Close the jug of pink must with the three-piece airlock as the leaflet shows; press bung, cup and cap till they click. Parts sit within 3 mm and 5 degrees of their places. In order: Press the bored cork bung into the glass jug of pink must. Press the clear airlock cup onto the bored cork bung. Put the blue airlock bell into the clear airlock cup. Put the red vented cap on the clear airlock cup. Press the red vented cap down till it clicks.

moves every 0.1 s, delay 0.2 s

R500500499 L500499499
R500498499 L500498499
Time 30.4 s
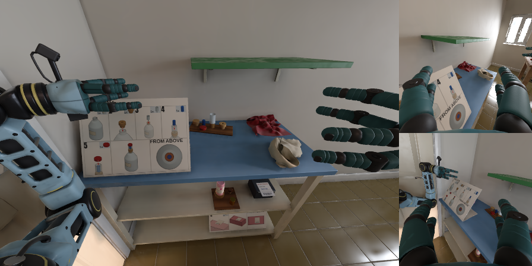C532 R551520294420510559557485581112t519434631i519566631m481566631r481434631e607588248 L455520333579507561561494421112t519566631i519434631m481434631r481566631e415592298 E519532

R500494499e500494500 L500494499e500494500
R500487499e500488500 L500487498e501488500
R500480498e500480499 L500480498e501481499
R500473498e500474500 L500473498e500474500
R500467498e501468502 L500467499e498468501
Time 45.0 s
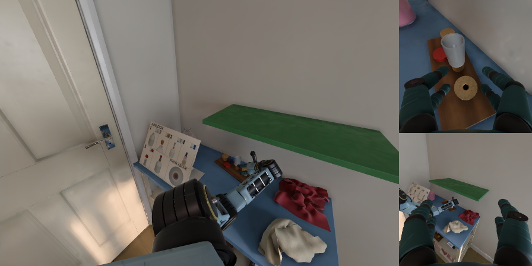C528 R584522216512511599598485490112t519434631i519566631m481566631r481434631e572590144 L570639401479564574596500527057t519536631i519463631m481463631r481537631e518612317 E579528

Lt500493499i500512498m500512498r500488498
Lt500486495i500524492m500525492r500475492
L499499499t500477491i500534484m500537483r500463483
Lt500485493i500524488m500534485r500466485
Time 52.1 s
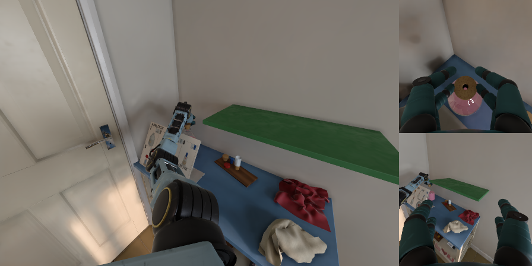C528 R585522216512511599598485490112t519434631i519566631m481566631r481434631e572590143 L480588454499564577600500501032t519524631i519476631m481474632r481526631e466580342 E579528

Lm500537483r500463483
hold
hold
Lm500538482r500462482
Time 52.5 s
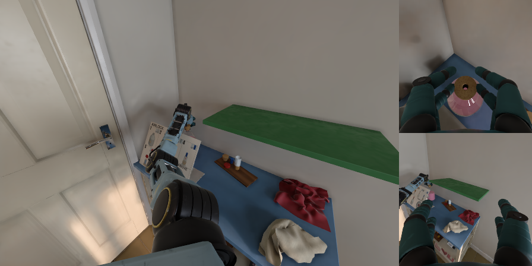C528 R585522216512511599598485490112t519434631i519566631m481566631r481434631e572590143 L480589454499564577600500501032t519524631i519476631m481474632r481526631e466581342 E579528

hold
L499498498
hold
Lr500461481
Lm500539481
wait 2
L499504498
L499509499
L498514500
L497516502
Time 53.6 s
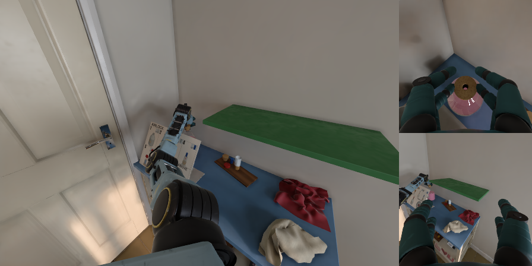C528 R585522216512511599598485490112t519434631i519566631m481566631r481434631e572590143 L480590454499564577600500501032t519524631i519476631m481474632r481526631e466582342 E579528

L497513502m500539481
L497510501
L497505500r500460481
L498501500
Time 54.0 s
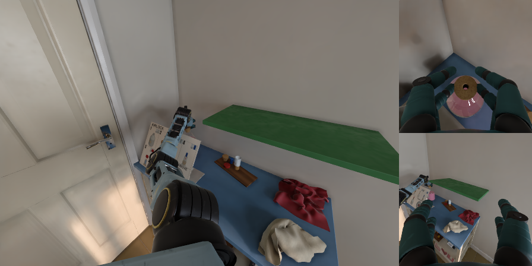C528 R585522216512510599598485490112t519434631i519566631m481566631r481434631e572590145 L480593456499563577600500501032t519524631i519476631m481474631r481526631e466582343 E579528

L498500499
hold
hold
hold
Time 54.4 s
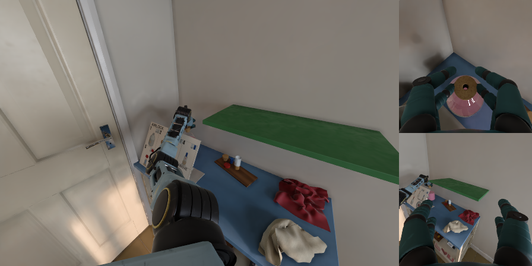C528 R585522216512511599598485490112t519434631i519566631m481566631r481434631e572590144 L480592455499564577600500501032t519524631i519476631m481474631r481526632e466582342 E579528

Lt500510500i500491500m500520494r500480494
Lt500513500i500487500m500487500r500513500
Lm500486500r500514500
Lm500485500r500515500
hold
Lm500499499r500501499
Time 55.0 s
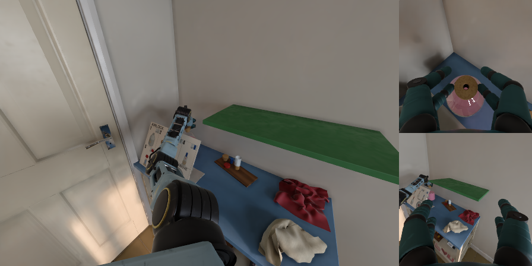C528 R585522216512511599598485490112t519434631i519566631m481566631r481434631e572590144 L480593454499564577600500501055t519536631i519465631m481465632r481536632e466583341 E579528

Lr500497499
Lm500503500r500496500
Lr500497500
hold
Lm500501500
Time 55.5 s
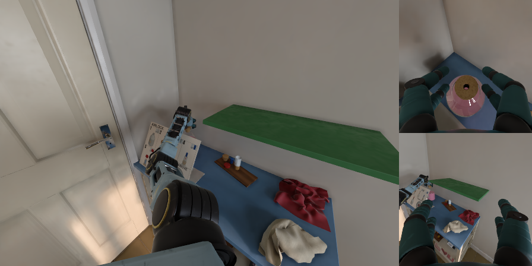C528 R585522216512511599598485490112t519434631i519566631m481566631r481434631e572590143 L480593454499564577600500501057t519537631i519464631m481462631r481538631e466583341 E579528

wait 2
L499488494
L499477487500502500500e493498498
L499467474500506500500e487502493
L499464462500511500500e482507487
L499466448500516500500
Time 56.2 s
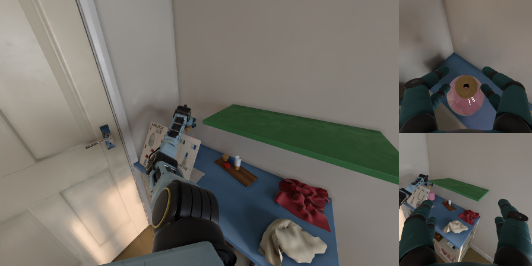C528 R585522216512511599598485490112t519434631i519566631m481566631r481434631e572590143 L480588452500564577600500500057t519537631i519464631m481463631r481537631e464582340 E579528

L499470439500521500500
L499476432500524500500
L500482430500525500500e482522471
L503488428500526500500e484522470
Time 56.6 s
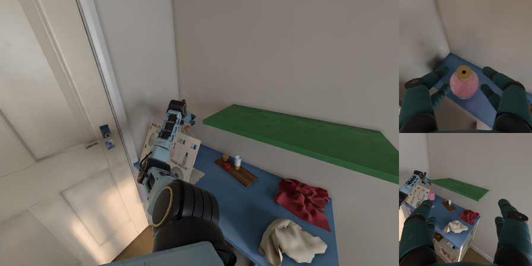C528 R585522216511511599598485490112t519434631i519566631m481566631r481434631e572590144 L480578436513564576599500483057t519537631i519464631m481463631r481537631e458589333 E579528

L506494428499526500500e487521470
L510499428499526500500e492522470
L515504429498525500500e496523471
L521510431498525499500e499524471
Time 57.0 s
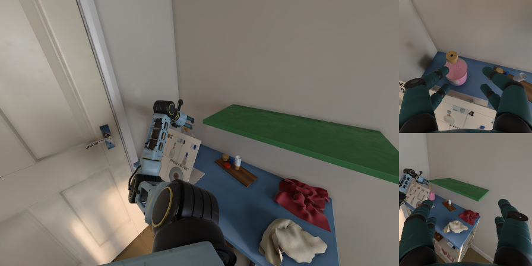C528 R585522216511511599598485490112t519434631i519566631m481566631r481434631e572590144 L482574413533563570590501456057t519537631i519463631m481463631r481537631e453596323 E579528

L526514433498524499500e496521467
L532519438498524498500e494518465
L537523443497523498500e498517466
L543528451497521497500
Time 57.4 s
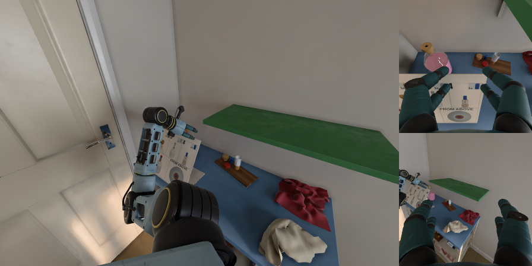C528 R585522216511511599598485490112t519434631i519566631m481566631r481434631e572590144 L489577391550563559576500435057t519537631i519463631m481463631r481537631e452604312 E579528

L547531459497519496500
L550534471497515496500
L552535483498511497500
L553537497499506497500
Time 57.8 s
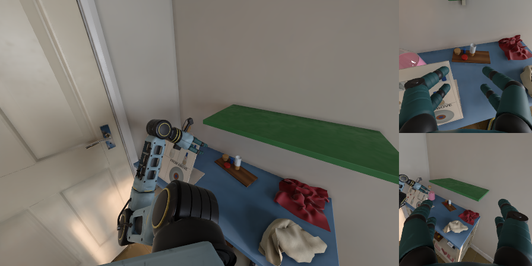C528 R585522216512511599598485490112t519434631i519566631m481566631r481434631e572590144 L503586376563563545560497420057t519537631i519463631m481463631r481537631e455610303 E579528

L554538508500501498500
L555538519501496498500
L555536527502491499500
L554532535503487499500
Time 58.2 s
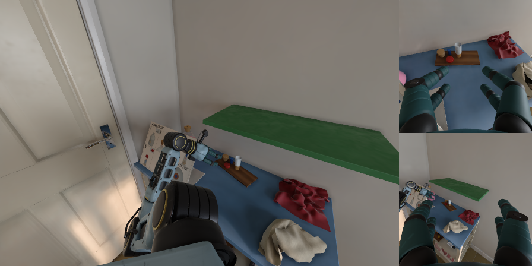C528 R585522216512511599598485490112t519434631i519566631m481566631r481434631e572590144 L520598375567562540555495416057t519537631i519463631m481463631r481537631e461615300 E579528

L554528539503484500500
L553522543503481501500
L552516546502478502500
L550511547501477503500
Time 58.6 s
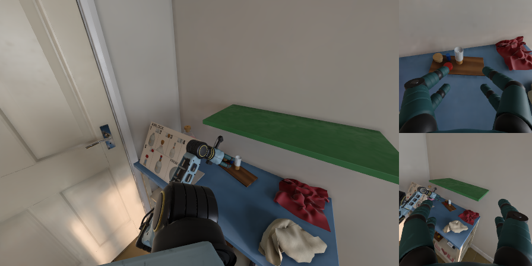C528 R585522216512511599598485490112t519434631i519566631m481566631r481434631e572590144 L538609387561561551566496425057t519537631i519463631m481463631r481537631e470618307 E579528

L546508546500478503500
L538507539499481503500
L528508530499486503500e533490524
L516506518
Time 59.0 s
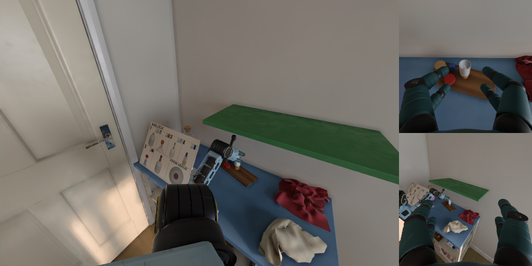C528 R585522216512511599598485490112t519434631i519566631m481566631r481434631e572590144 L553614402545563563582499443057t519537631i519463631m481463631r481537631e486616318 E579528

L507503508500496501500
hold
L500499500
hold
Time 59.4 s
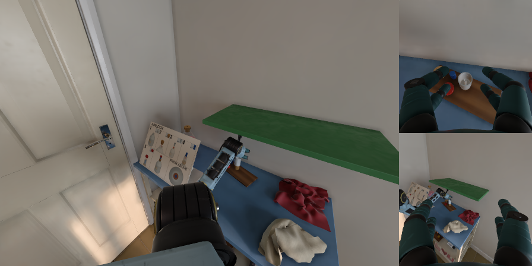C528 R584522216512511599598485490112t519434631i519566631m481566631r481434631e572590144 L559616409537565567587500451057t519537631i519463631m481463631r481537631e491614322 E579528

hold
L502510504t500497500i500504500m500504500r500496500
L504521508501500499500t500492499i500512499m500512499r500488499
L506531512t500496500i500505500m500505500r500495500
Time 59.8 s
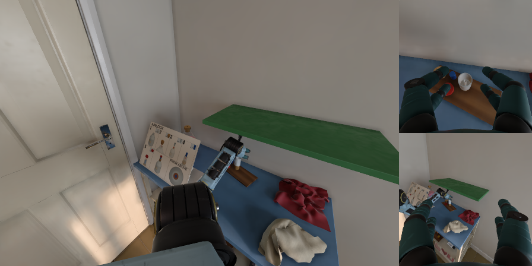C528 R585522216512511599598485490112t519434631i519566631m481566631r481434631e572590144 L559617409537565567587500451056t519537631i519464631m481463631r481537631e491614322 E579528

L506533513t500501500i500498500m500498500r500502500
L505529511
L504522508
L502513504
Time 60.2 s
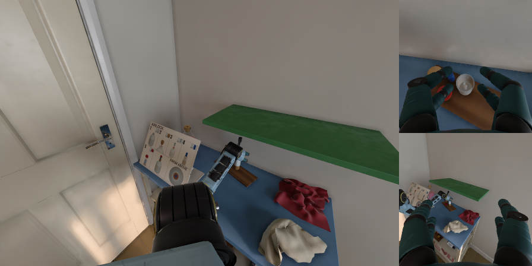C528 R585522216512511599598485490112t519434631i519566631m481566631r481434631e572590144 L561627413537564567587500451050t519534631i519467631m481467631r481533631e493615321 E579528

L501506502
hold
hold
hold
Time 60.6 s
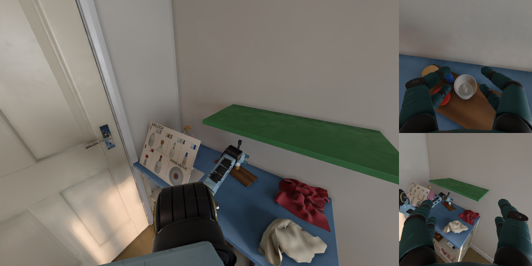C528 R585522216512511599598485490112t519434631i519566631m481566631r481434631e572590144 L562630415537564567587500451053t519535631i519466631m481465631r481535631e494615321 E579528

Lt500494500i500506500m500506500r500494500
Lt500488500i500512500m500512500r500488500
L499498499t500488500m500512500r500488500
Lt500497499i500505499m500505499r500495499
Lt500490497i500517495m500517495r500483495
